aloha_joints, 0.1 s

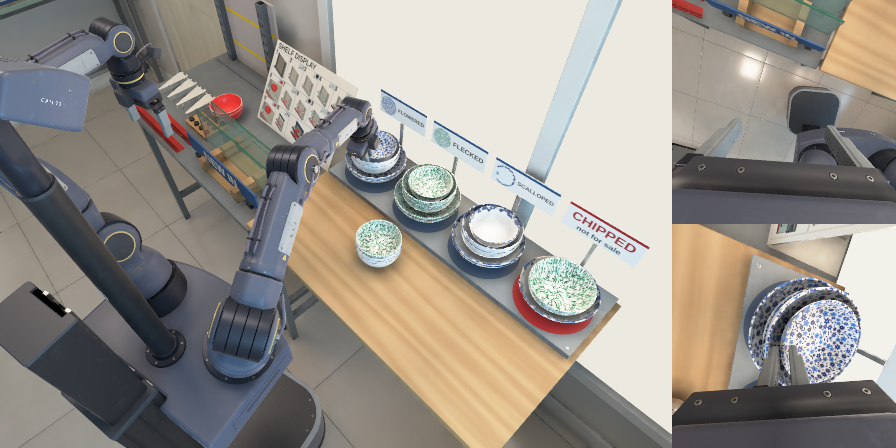R joints -23 74 -35 37 13 58 -89, 733 -67 129, 32 3 -95, 94 10 32, 12. L joints -5 -8 -3 97 -20 92 2, 330 309 383, 0 0 -100, 0 -100 0, 110. Torso joints 532. Base. Camera -150 -604 1084, 50 38 -78, 56 -83 -5
[-0.093, -0.132, -0.045, 1.684, -0.355, 1.605, 0.040, 1.00, -0.405, 1.290, -0.604, 0.654, 0.230, 1.009, -1.547, 0.11, 0.532, 0.000, 0.000, 0.000]

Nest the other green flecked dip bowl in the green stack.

[-0.093, -0.133, -0.044, 1.685, -0.355, 1.605, 0.040, 1.00, -0.414, 1.269, -0.604, 0.673, 0.227, 1.013, -1.548, 0.11, 0.532, 0.000, 0.000, 0.000]
